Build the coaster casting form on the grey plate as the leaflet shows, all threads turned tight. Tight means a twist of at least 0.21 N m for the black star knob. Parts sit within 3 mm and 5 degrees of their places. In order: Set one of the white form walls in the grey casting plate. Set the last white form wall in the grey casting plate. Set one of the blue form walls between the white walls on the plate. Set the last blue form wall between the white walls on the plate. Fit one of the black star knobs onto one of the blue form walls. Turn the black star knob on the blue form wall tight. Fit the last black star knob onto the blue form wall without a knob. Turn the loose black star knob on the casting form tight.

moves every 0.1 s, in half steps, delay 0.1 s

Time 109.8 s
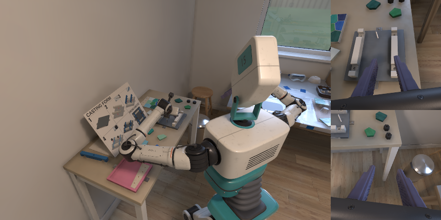C535 R607669542449577538560500580050e699654485 L511685500515573566598500479038e463659395

L424496427498470501500
L422494426498470501500
L423494424496470499500
L425496425496470499500
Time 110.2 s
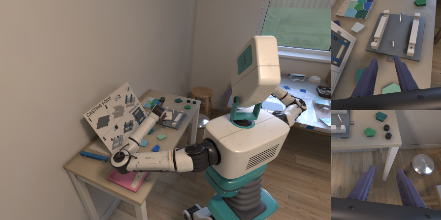C535 R607669542449577538560500580050e699654485 L494684483499574567600499501038e460655375

L425494425498470501500
L425494425498468501500
L423494424498468499500
L423496424498470499500
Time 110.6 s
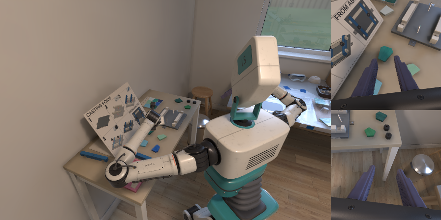C535 R607669542449577538560500580050e699654485 L477683467484575564597500525038e462648355

L423496422496470499500
L425494423496470499500
L425494423498470499500
L424494420498468499500e541466435
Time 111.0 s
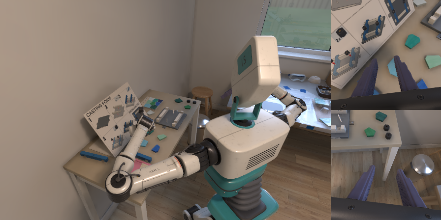C535 R607669542449577538560500580050e699654485 L461681449470576558589499547038e469639336

L424494420498468499500e541476441
L425494423498470499500
L425494423498470499500
L423496422498468499500
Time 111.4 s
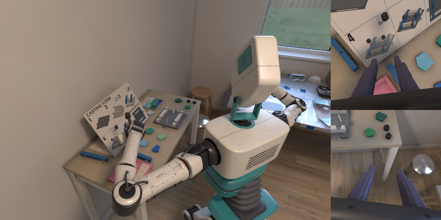C535 R607669542449577538560500580050e699654485 L444680432458577549575499566038e479633324

L420500425498468499500
L416504433498468499500
L410514452498468499500
L406526471498470499500
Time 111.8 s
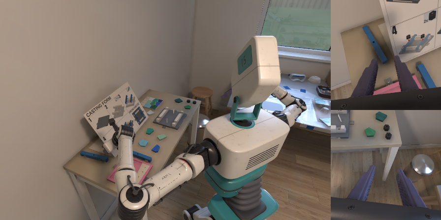C535 R607669542449577538560500580050e699654485 L426681417449578536557499582038e482630321

L413540503498474499500
L424548529499480502500
L440544538499486502500
L455536532499490502500
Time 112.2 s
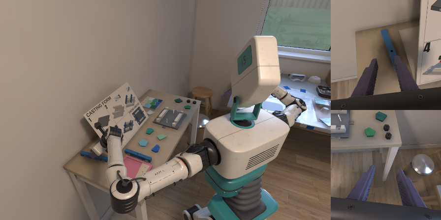C535 R607669542449577538560500580050e699654485 L409690421444578527544500590038e473636332

L475520522
L491506508500498500500
L499498502
hold
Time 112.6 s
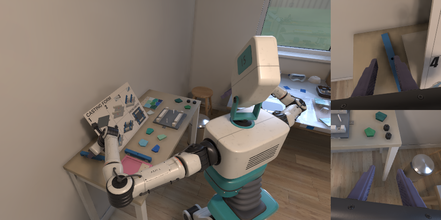C535 R607669542449577538560500580050e699654485 L405693423443578526541500591038e470638336

hold
hold
L503512511
L504524522501500502500
L501534523
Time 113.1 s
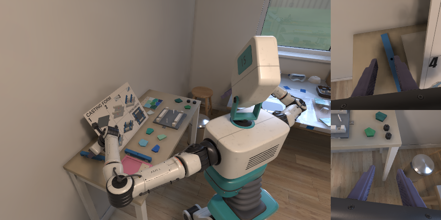C535 R607669542449577538560500580050e699654485 L406695425443578526541500591038e469640337

L495536515
L491536508
L493532504
L497518503
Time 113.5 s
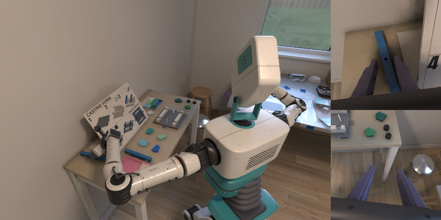C535 R607669542449577538560500580050e699654485 L404702428442577526541500591038e467642340

hold
hold
L500500500500500500462
hold
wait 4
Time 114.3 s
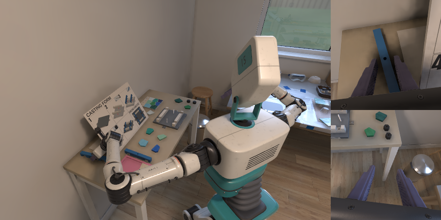C535 R607669542449577538560500580050e699654485 L404704428442577526541500591038e467642340

hold
hold
hold
hold
L505474489
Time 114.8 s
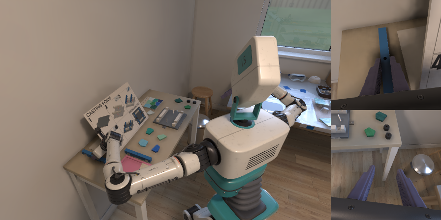C535 R607669542449577538560500580050e699654485 L404704429442577526541500591020e467642340

L513448479
L530430470500502500500
L547424464498506499500e532470451
L558424459498508499500e540470443
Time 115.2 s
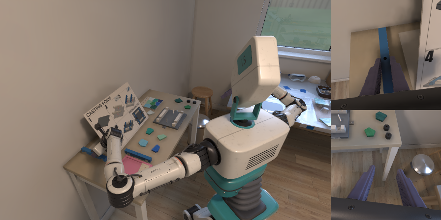C535 R607669542449577538560500580050e699654485 L410690422443577527543500590020e472636332

L570432456501508498500e547474443
L576438456501508498500
L579440459498510499500
L583442475498508499500
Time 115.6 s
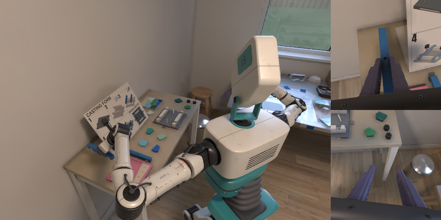C535 R607669542449577538560500580050e699654485 L427676413445577531549500587020e483631320

L587450495501506498500
L584468532501502498500
L575488563498498499500
L560506585498494499500
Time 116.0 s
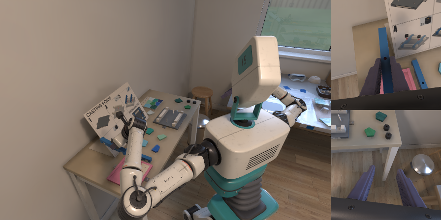C535 R607669542449577538560500580050e699654485 L445668418445578531550501587020e479632324

L549516594501494498500
L544520597501494498500
L544520595500492500500e442582675
L547518594502492501500e470552658
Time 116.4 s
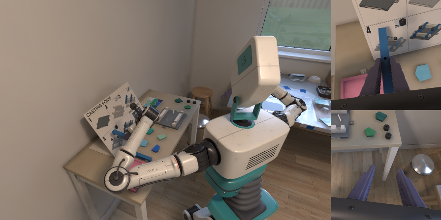C535 R607669542449577538560500580050e699654485 L454672439444578528545500589020e461649359

L549514592501494502500e486510634
L552516589500496500500e497478614
L554516590500496500500e505462606
L559518589e515466603
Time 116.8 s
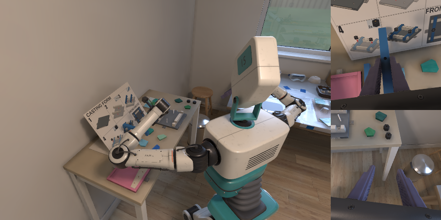C535 R607669542449577538560500580050e699654485 L465675459442578525541501591020e460647387

L562518586502498501500e523474603
L564516584e533470598
L567514583e539458591
L570514580e544450582
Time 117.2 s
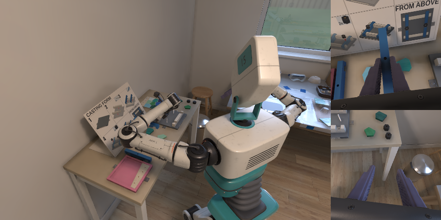C535 R607669542449577538560500580050e699654485 L479679478441577524539501592020e467639409

L572514579e555446582
L572514579e564444578
L572514579e570446572
L571518576e571472568
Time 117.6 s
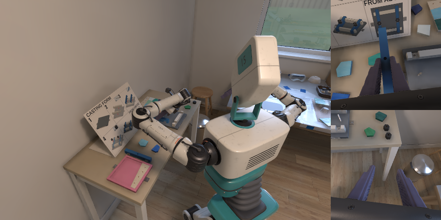C535 R607669542449577538560500580050e699654485 L495682495441577524539501592020e481627427

L568522571
L553534554
L533538535
L516526517
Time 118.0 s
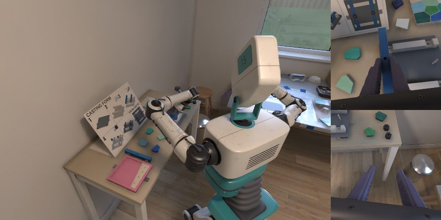C535 R607669542449577538560500580050e699654485 L506689508442577525539501592020e493629438

L505510504
L501502498
hold
hold
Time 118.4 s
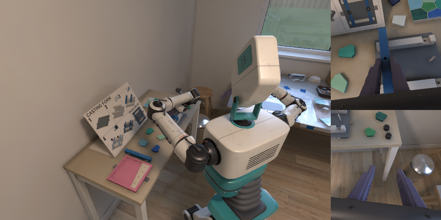C535 R607669542449577538560500580050e699654485 L507690508442577525540500592020e493630438

L500504500
L502508501
L502510501502500501500
L500510500
L500510500
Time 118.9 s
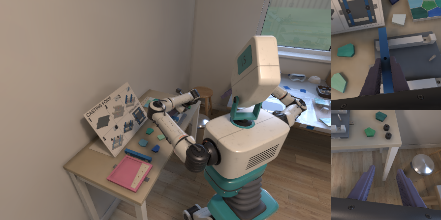C535 R607669542449577538560500580050e699654485 L507692508442577526540500592020e493631438

L500510500
L500510500
L500510500
L500510500
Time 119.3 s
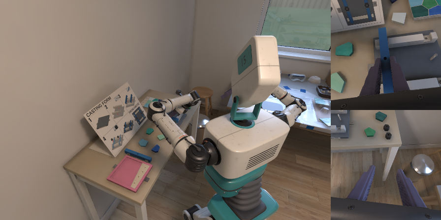C535 R607669542449577538560500580050e699654485 L507694508442577526540499592020e493633439

L500510500
L500510500
L501510498
L501510498
